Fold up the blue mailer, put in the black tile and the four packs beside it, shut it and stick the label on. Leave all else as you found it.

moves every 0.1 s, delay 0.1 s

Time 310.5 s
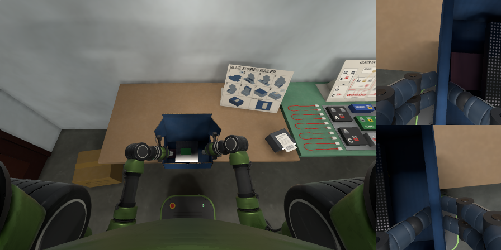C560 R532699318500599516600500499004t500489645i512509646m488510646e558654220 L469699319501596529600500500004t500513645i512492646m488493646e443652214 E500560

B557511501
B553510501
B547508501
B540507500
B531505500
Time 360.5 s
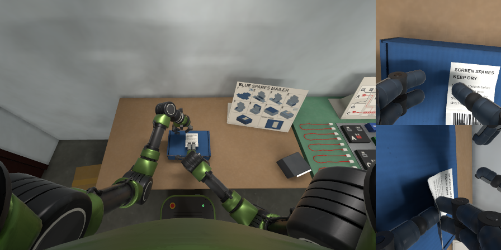C560 R506709333501558582501418558000t500494644i512505647m488506645e565655235 L495702355500600503600500498028t500523646i512478646m488478646e453652271 E500560

R500501498 L527513498
L515514496
L505511496
hold
hold
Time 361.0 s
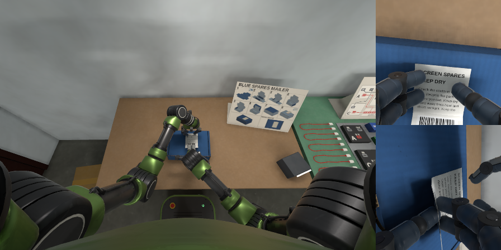C560 R506711332501561579501421561000t500494644i512505647m488506645e563655235 L506707354500600503600500498028t500523646i512478646m488478646e456652272 E500560

L500500499
hold
L500501499
L500507498
L500515498
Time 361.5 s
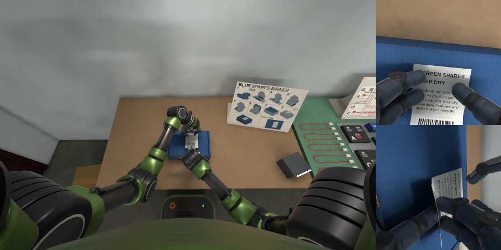C560 R506711332501561579501421561000t500494644i512505647m488506645e564655235 L506708354500600503600500498028t500523646i512478646m488478646e456652272 E500560

L500519498
Rt500512495i500485492m500487493 L500517499
R500497501498500500500t500504499i500495498m500495498 L499511499
R500494503495500500500t500499500i500501500m500501500 L499506499
R500494504490500500500t500498500i500502500m500502500
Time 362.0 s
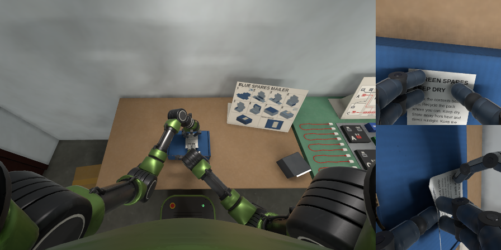C560 R506711333501562578501422562000t500492645i512505647m488506646e563656236 L506713354500600504600500498027t500523645i512478646m488478646e456652273 E500560

R500495504485500500500t500498499i500504500m500504500 Lt500501501
R500497503482500500500t500497499i500505500m500505500 Lt500502501
R500498503480500500500t500493499i500509500m500507501 Li500499501m500499501
R500499502480500500500t500492500m500506501
R500500502481500500500t500493500m500505501
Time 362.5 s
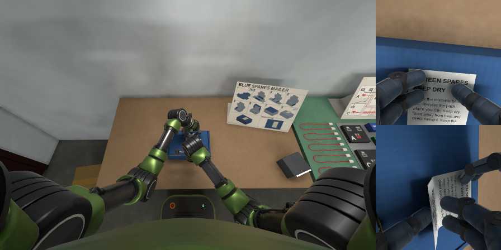C560 R506710334501579561501439579010t500485645i512512647m488512646e557656243 L506713354501600504600500498027t500523645i512478646m488478646e456652273 E500560

R500500501487500500500t500495500
R500499500493500500500 Lt500503501
Rt500499500 Li500498501
Lm500498501
Rt500501500
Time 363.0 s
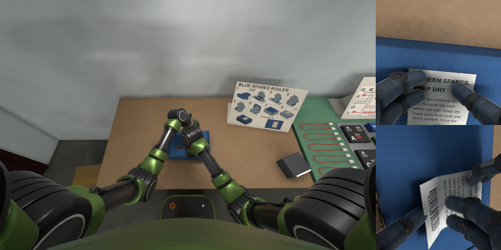C560 R506710334501588548501452587019t500479645i512516647m488515646e552656250 L506713354500600503600500498027t500523645i512478646m488478646e456652273 E500560

hold
R500500497t500502500
R500501495 Lt500504501i500497501m500498502
R500502493
R500501492t500501500 Lm500497502
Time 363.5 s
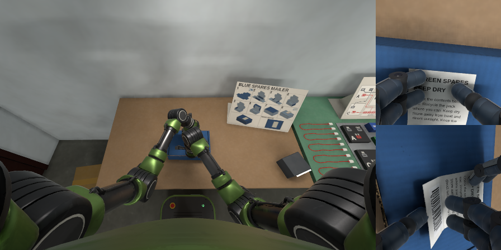C560 R506711334501587548501452587017t500482645i512516647m488515647e552656250 L506713354500600503600500498028t500523645i512478646m488478646e456652273 E500560

R500500492t500501500
R500500493
R500501493 Li500497501
R500501493
R500500494 Lm500496501
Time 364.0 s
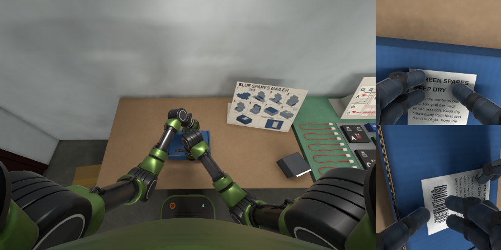C560 R506711330501587548501452587016t500483645i512516647m488515647e554656248 L506713354500600503600500498028t500523645i512478647m488479646e456651273 E500560

R500500496
hold
Lt500504502i500497501m500495502
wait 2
Li500497501
Lt500505501
hold
R500500501
Lt500505501
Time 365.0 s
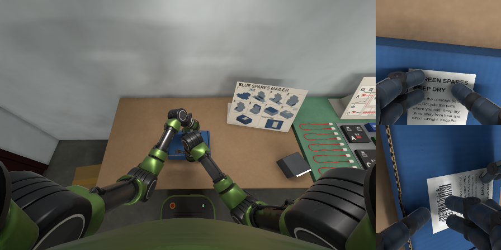C560 R506711329501587548501452587016t500483645i512516647m488515647e554656247 L506713354500600504600500498028t500523646i512477647m488478647e456651273 E500560

Lt500505501m500495501
hold
Lt500505501m500494501
R501498498 L499505499
R505490493 L499501499
R512482487500501501500t500496500i500505500m500505500 L499497497m500495502
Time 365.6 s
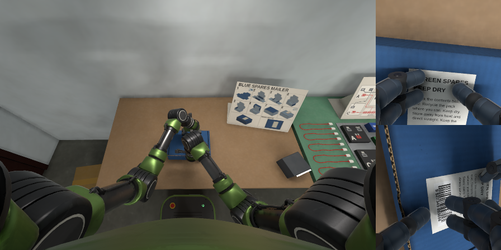C560 R506711329501587548501452587016t500483645i512516647m488515647e554656247 L506713354500600504600500498030t500524645i512477647m488477646e456652273 E500560

R520478483501504503500t500488500i500513500m500513500 L499494490
R527479481502509505500t500480500i500521500m500521500 L500493481t500501501i500499500m500498501
R532485484503516509500t500475500i500525500m500525500 L500496474t500497499i500502499m500503499
R535491489503523512500t500473500i500527500m500527500 L500502473t500496499m500504498
R535495495502527513500 L500507481m500504499
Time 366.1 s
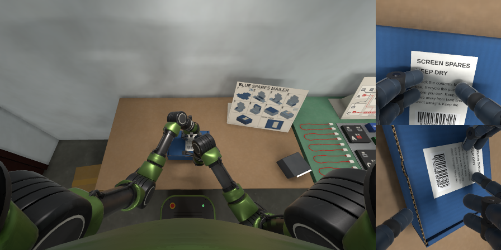C560 R516703322500586550517450585062t500459646i512539647m488539647e560656236 L506711348500600504600500498034t500526646i512476647m488474648e455653267 E500560

R534495500500528513500 L500509491
R533494503498528513500 L499508498
R533493505497528513500m500502500 Lm500501500
R533493507496529513500 L499500500
R533493508495529513500 L499496499t500499500
